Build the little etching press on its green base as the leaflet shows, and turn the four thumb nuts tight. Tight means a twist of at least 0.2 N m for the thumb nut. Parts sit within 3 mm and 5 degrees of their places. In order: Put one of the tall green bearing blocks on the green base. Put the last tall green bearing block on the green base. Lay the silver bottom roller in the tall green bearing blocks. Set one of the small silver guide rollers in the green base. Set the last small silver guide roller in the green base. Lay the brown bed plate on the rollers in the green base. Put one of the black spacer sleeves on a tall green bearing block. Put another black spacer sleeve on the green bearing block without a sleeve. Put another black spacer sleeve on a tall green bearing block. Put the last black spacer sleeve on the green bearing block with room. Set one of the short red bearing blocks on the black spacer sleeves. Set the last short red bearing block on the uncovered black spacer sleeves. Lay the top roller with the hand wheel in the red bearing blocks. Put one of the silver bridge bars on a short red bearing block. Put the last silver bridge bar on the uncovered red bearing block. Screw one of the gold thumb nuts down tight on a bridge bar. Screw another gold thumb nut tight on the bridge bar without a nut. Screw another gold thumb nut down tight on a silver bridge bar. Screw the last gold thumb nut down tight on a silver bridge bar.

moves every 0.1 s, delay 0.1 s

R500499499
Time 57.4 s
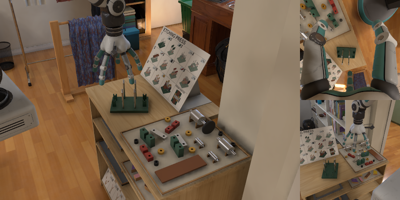C534 R470640501500600500435500576158t500410647i585472647m553573647r447573647l415472647e403519451

B502496500
B506487500
B512474500
B518461500
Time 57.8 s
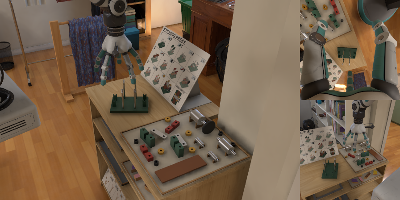C534 R473639500500600500435501576158t500410647i585472647m553573647r447573647l415472647e405519450

B522452501
B525446501
B525445501
B524447500
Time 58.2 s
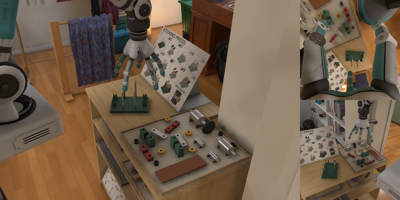C534 R497640489500600500435500576158t500410647i585472647m553573647r447573647l415472647e430519439

B522452500
B518461500
R498499499 B513472501
B507486500
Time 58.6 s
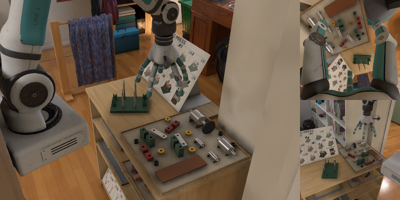C534 R514640481500600500435500576158t500410647i585472647m553573647r447573647l415472647e445519432

hold
hold
hold
hold
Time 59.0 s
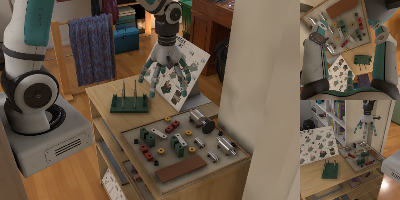C534 R515639481500600500435500576158t500410647i585472647m553573647r447573647l415472647e448519430

hold
hold
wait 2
Ri502499499l498499499
Ri510497495l490497495
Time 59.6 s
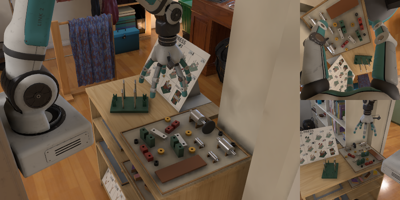C534 R515640480500600500435500576158t500410647i585472647m553573647r447573647l415472647e448519430

Ri519494489l481494489
Ri518494489l482494489
Ri516495489l484495489
Ri512496491l488496491
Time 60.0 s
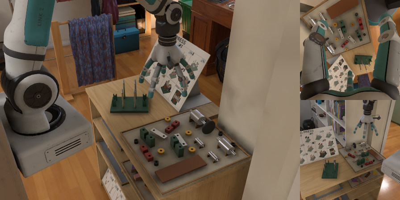C534 R515640480500600500435500576158t500410647i603467637m553573647r447573647l397467637e448519430

Ri507498494l493498494
Ri504499496l496499496
hold
R498503499500501500500t500504500m498497500r502497500
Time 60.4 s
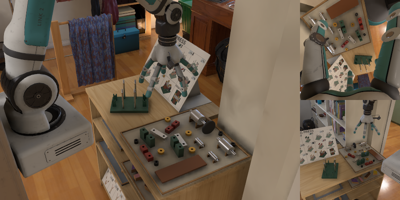C534 R515640480500600500435500576158t500410647i611464630m553573647r447573647l389464630e448519430

R497510499500503500500t500507500m496494500r504494500
R495517499500509500500t500510500m494492500r506492500
R492523499500518500500t500510500m494492500r506492500
R491527499500526500500t500509500m494491500r506491500
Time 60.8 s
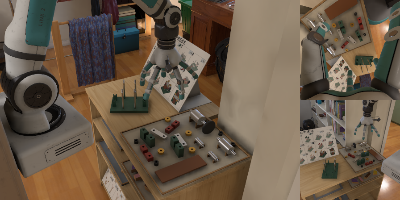C534 R514645481500600499443500582146t500419647i612464629m548566647r452566647l388464629e450520433

R491528500501531500500t500507500m494491500r506491500
R490529500501534500500t500505500m494491500r506491500
R490529500500535499500t500505500m493491500r507491500
R490530499500534499500t500506500m493491500r507491500
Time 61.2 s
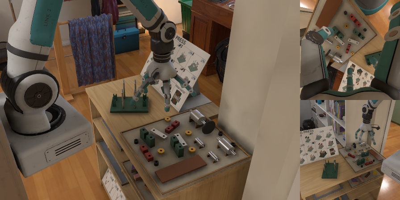C534 R510656481500600500480500598126t500427647i612464629m541556647r459556647l388464629e454522436

R490530500500534500500t500507500m493491500r507491500
R491529500501534500500t500508500m493491500r507491500
R491529499501534500500t500508500m493491500r507491500
R491530499500534500500t500509500m493491500r507491500
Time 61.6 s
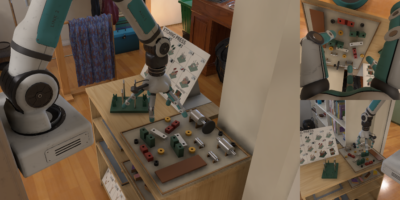C534 R506671481500600500536500593100t500436647i612464629m532545647r468545647l388464629e460527443

R491530500500535500500t500509500m493490500r507490500
R492531500500532500500t500509500m493490500r507490500
R493533499501528500500t500509500m493490500r507490500
R495531499501519499500t500510500m493490500r507490500
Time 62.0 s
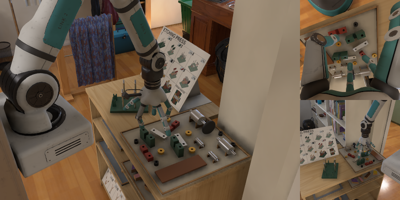C534 R502685482500600499576501566074t500447647i612464629m524534647r476534647l388464629e467533450

R498526499t500511500m493490500r507490500
R500516499500501500500t500511499m496495499r504495499
R500507498t500511499m497496499r503496499
Rt500511500
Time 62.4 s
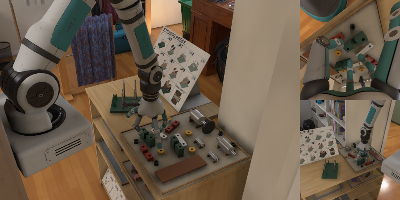C534 R502694482500600500583500556050t500460647i612464629m517524647r483524647l388464629e471538454

Rt500503500
Rt500505498i499500501m496494498r504494498l501500501
Rt500502500i501500500m500499500r500499500l499500500
Rt500504500
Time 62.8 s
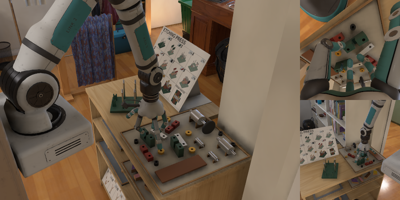C534 R502694482500600500583500556042t500467646i612464629m516522646r484522646l388464629e471538454

Rm502502501r498502501
Rt500503499i498500502m498498499r502498499l502500502
Rt500511495i496501504m494492496r506492496l504501504
Rt500501500i499500500m499500500r501500500l501500500
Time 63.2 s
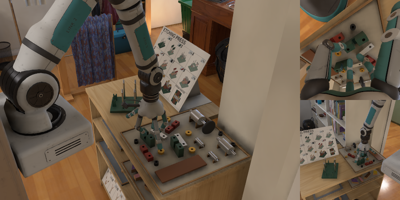C534 R502694482500600500583500556037t500472646i613463629m515521646r485521646l387463629e471538454

Rt500504499i499500501m498498499r502498499l501500501
Rt500495503i502499498m504505502r496506502l498499498
R500498498m503504502r497504502
hold
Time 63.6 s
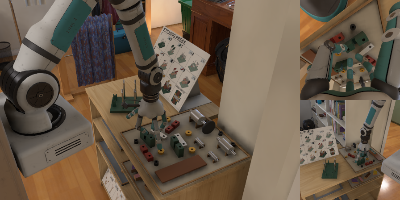C534 R502694482500600500583500556031t500476645i612463630m513519645r487519645l388463630e471538454

hold
R499500499
R499503499
R499508499
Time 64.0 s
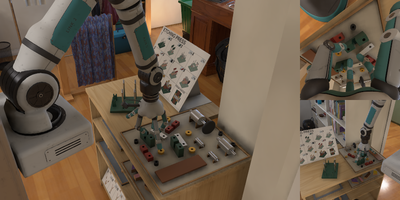C534 R501694481500600500583500556039t500472646i613463629m516522647r484522647l387463629e471538454

R499514499
R499518499
R499517499
R500513499
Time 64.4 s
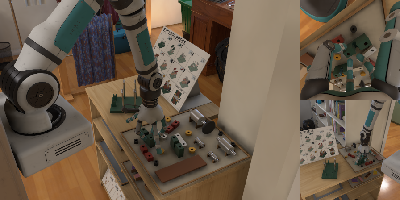C534 R501701481500600499583500556039t500472646i613463629m516522647r484522647l388463629e474542457

R500507499
hold
hold
hold
hold
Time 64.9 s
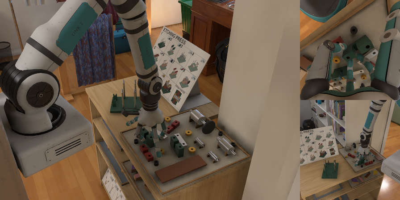C534 R501704481500600500583500556039t500472646i613463629m516522647r484522647l388463629e476545459

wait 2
Rt500503500m498497500r502497500
Rt500505500m497496500r503496500
Rm497496500r503496500
Rt500505500m497496500r503495500
R500499499t500504500m497496500r503495500
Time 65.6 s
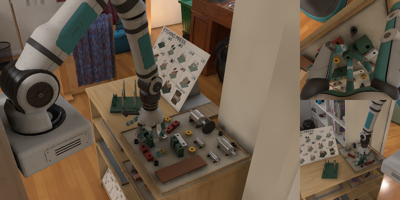C534 R501704481500600500583500556031t500477646i613463629m514519647r486519647l388463629e476545459

Rt500504500m497495500r503495500
Rt500505500m497495499r504495499
Rt500501500m499499499r501498499
Rt500509495i499501501m495493495r505493495l501501501
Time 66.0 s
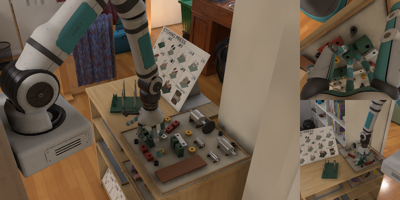C534 R501704482500600500583500556023t500480647i613463629m511516647r489515647l388463629e476545459

Rt500518489i496502504m490486490r509486490l504502504
Rt500524484i493502506m488482487r512482487l507502506
Rt500522485i493502506l507502506
R500495499t500522485i493502506m492483489l507502505
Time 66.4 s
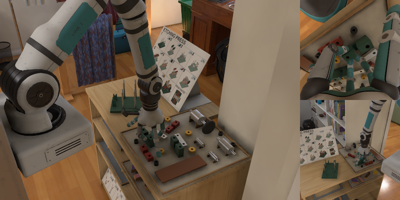C534 R501704482500600500583500556017t500482646i606465635m508514645r492514645l394465635e476545459

R500488499i494502504m493483490r508482489l506502504
R499480504501499500500i496501503l505502503
R496473511501496500500i496501502l506502504
R492468523500490501500i495502503m494482490r507482489l507502504
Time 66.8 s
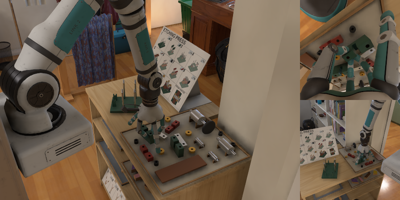C534 R500696484500600500581500558017t500482645i601467639m508514645r492514645l401468640e471540456

R488467535500483502500i497501502r507481489l507502504
R486469545500477502500i495502503r506481489
R484472549501475502500l504502502
R483473550501474502500
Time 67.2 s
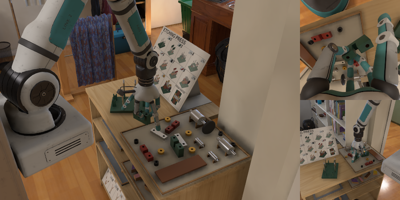C534 R495685499498600500564501577017t500482646i596469642m508514645r492514645l407470643e464536457

R483473551501474503500t500523485i498501501m495482489r506481489l503501501
R484473551502474503500
R484474550502474503500i498501501m496482489r505481489l502500501
R484476548502476502500
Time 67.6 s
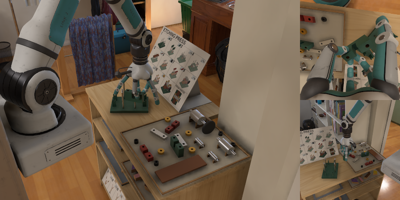C534 R487673524495600500525502597017t500482646i593470644m508514645r492513645l410471645e455536464

R484480546502478502500
R487487539502484502500i498500501m497481490r504481489
R490497530501491501500
R494508518501496501500
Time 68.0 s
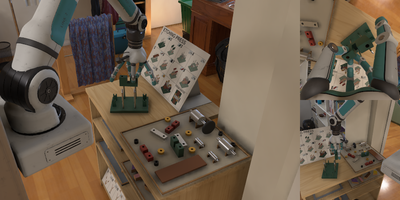C534 R482668540493600500502500600017t500482646i591470644m508513645r492513645l411471645e453539469

R497515507
R500514500m498481490r503481490
hold
R500500498
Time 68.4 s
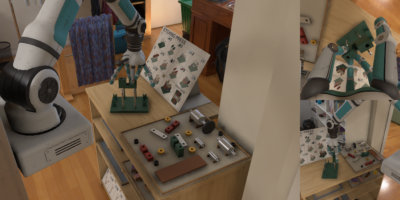C534 R481673544492600500500500600017t500482646i591470645m508513645r492513645l411471645e454544473

hold
Rr502480490
hold
Rm499481491r501480490
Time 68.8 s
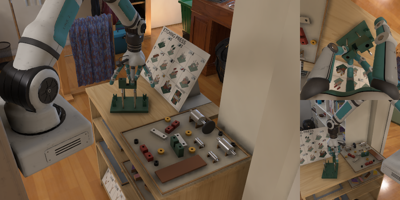C534 R481673543492600500500500600017t500482646i591470645m508513645r492513645l411471645e453543473

R500498499
hold
hold
hold
R500499499499499498500t500524484m500481490r501481490
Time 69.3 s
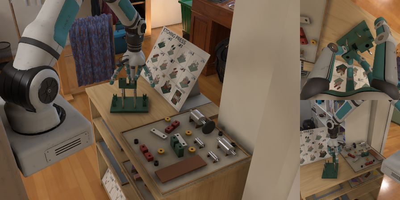C534 R481673544492600500500500600017t500481646i591470645m508513646r491513645l411471645e454544473

R500501499499499497500
R500502499499499498500
R500504498m501481491r500481491
R500504498
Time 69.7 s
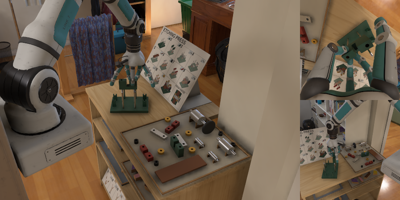C534 R481674544495600499498501600017t500481646i591470645m508513645r491513645l411471645e453544474

R500504498
R500504499
R500504499
R500504499m502481491r499481491
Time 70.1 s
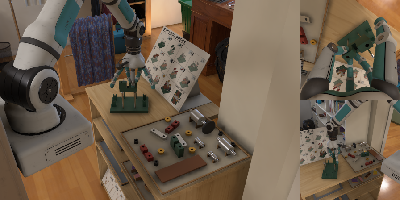C534 R481677544495600498498502600017t500481646i591470645m509513645r491513645l411471645e453545475

R500504499
R500504498
R500504498
R501502498m503481491r498481491
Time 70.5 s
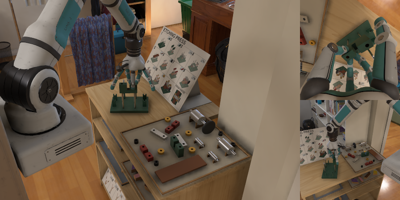C534 R481679544495600498498501600017t500481646i591470645m509513645r491513645l411471645e454547476

hold
hold
R499499497
R498499497t500525483m503482492r497481491
R497499499
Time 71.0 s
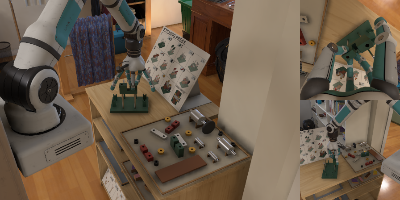C534 R481680544495600499498501600017t500481646i591470645m509513645r491513645l411471645e454547476

R498499500
R501499501
R501498500m504481492r496481492
R501499497
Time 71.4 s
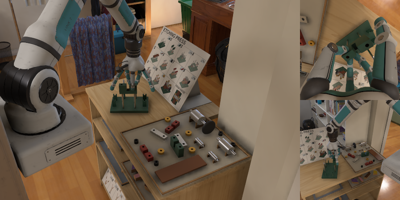C534 R481680544495600498498502600017t500481646i591470645m509513645r491513645l411471645e454547477

R500500497
R500501498
R500501499
Rm505481492
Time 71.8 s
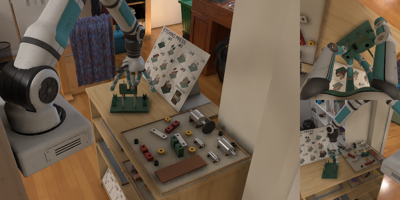C534 R481681544495600498498501600018t500481646i591470645m509513646r491513646l411471645e454548477

hold
hold
R500504498
R500511498m506481492r495481492
R500521499
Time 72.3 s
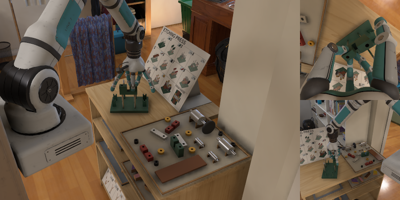C534 R481682544495600498498501600018t500481646i591470645m509513646r491513646l411471645e454548477

R500528499
R500532498
R500531498
R500525498
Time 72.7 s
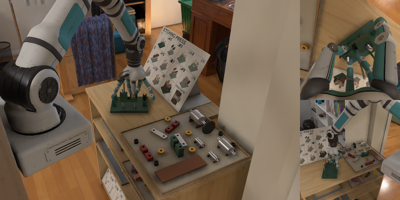C534 R481695544495600498498502600018t500481646i591470645m509513646r491513646l411471645e457557483

R500518498
R500508498
R500502498
hold
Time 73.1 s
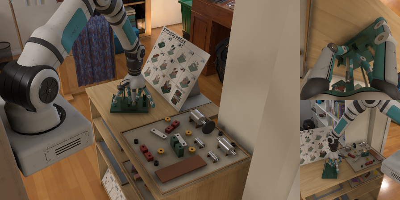C534 R481702544495600498499502600018t500481646i591470645m510513646r491513646l411471645e458561485

hold
Rt500514492m502491497r499491497
Rt500499500m500499500r500499500
Rm501500500r499500500
Rm501500500r499500500
Rt500500499m502500499r498500499
Rt500499499m502500499r498500499
R499499499t500495500i501500499m504504500r496504500l498500499
Rt500492500i512496493m507508500r492508500l488496493
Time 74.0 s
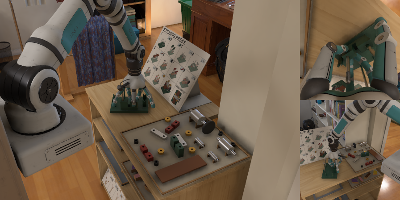C534 R481702543495600498498501600023t500478646i591470645m511516646r490515646l411471645e458561485

Rt500494501i516495490m507509501r493508501l487496492
Ri516495489m504505501r496505501l487496492
Ri512496491l488496492
Ri508498493l491497493
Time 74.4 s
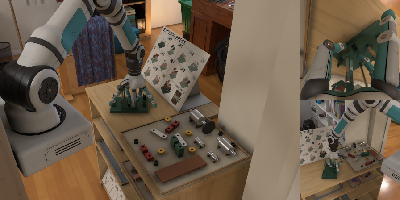C534 R481702544495600498498502600041t500472646i606466635m517523646r483523646l398467637e458561485

Ri505498495l492497493
R500498499
R500494499l498499498
R500488499i501500499
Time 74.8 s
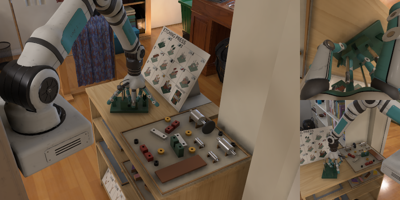C534 R481702544495600498498502600041t500471647i612464630m517523647r483523647l392465633e458561485

R500476498
R500462499
R501455498l496499496
R501456497
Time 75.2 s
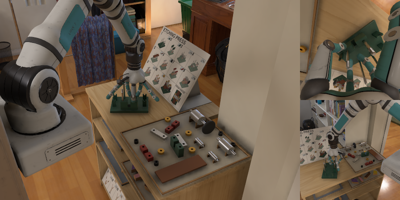C534 R481690544495600499498501600041t500471647i612464629m517523647r483523647l392465634e455551479

R505464491500502500500l494498494
R512476480499505500500
R520487468499511500500l494498494
R527496457499518499500l496499496
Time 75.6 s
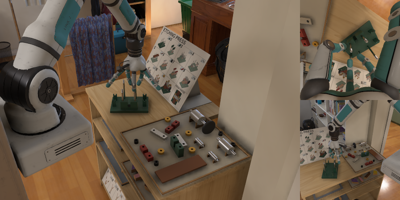C534 R485677538495600499504502600041t500471647i613464629m517523647r483523647l391464632e456543471

R530501452500523499500
R531504450499525499500l496499496
R531504450499525498500
R531505451499525498500l496499496
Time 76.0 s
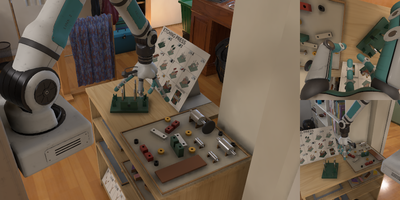C534 R496678521496600499532502595041t500471647i613464629m517523647r483523647l390464632e460539464

R531505450499525499500
R531505450499525499500
R531505451500525498500
R530505450500525498500
